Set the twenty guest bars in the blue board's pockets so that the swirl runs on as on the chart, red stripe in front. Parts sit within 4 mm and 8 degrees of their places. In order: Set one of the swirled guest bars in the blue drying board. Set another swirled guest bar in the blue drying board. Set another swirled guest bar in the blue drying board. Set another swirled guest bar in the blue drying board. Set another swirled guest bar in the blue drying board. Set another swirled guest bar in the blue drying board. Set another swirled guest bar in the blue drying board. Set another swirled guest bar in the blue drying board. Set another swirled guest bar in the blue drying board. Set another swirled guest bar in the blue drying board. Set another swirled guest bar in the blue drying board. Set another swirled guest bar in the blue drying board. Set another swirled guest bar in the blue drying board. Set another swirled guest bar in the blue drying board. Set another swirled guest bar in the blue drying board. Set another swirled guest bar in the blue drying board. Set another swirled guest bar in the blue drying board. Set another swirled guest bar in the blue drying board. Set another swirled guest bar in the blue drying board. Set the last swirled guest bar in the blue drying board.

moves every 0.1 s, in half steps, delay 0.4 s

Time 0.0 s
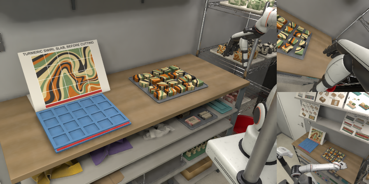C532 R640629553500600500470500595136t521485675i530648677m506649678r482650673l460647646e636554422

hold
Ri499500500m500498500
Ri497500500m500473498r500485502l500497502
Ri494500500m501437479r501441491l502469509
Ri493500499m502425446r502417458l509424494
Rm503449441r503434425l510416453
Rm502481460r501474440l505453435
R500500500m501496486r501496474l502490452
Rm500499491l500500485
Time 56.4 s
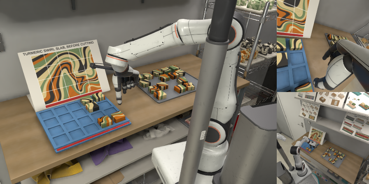C532 R489659504504600498520502598053t521516677i521617678m509562605r486558592l469556584e569553426

R555500589502502497500
R555500589504502495500
R557500590
R557500590502500497500
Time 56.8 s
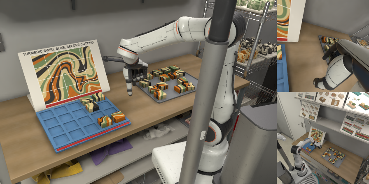C532 R500659522506600497519501598053t521516677i521617678m509562605r486557593l469556584e568554428

R555498589502500497500
R554500591504502495500
R556500592
R556500592502500497500
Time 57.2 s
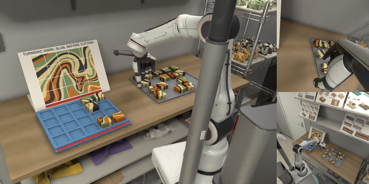C532 R514659544509600497520502598053t521516677i521617678m509562605r486557593l469556584e564555437

R557498590502500497500
R557498590
R557500590504502495500
R554500591
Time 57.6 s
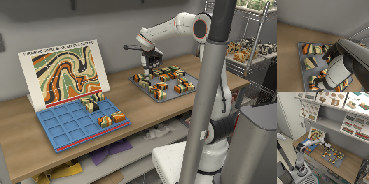C532 R526659564511599496521502598053t521516677i521617678m509562605r486557593l469556584e562558448

R554502591502500497500
R555504589502500497500
R555510589504500495500
R549520582
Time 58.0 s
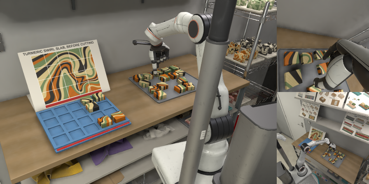C532 R539659584514599495521502598053t521516677i521617678m509562605r486557593l469556584e561564462

R543528570504500498500
R528530546
R513530522
R504518508
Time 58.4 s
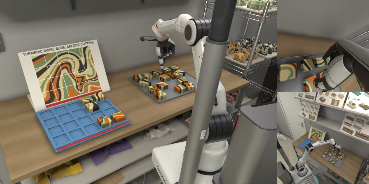C532 R550661603516599495521502598053t521516677i521617678m509562605r486557593l469556584e562573477

hold
hold
R500500497
R500504497
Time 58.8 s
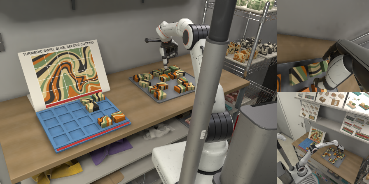C532 R556666612517598495521501598053t521516677i521617678m509562605r486557593l469556584e563578482

R501516496
R499530494t500503500i500497500
R499534494t500505500i500495500
R500526497i500495500
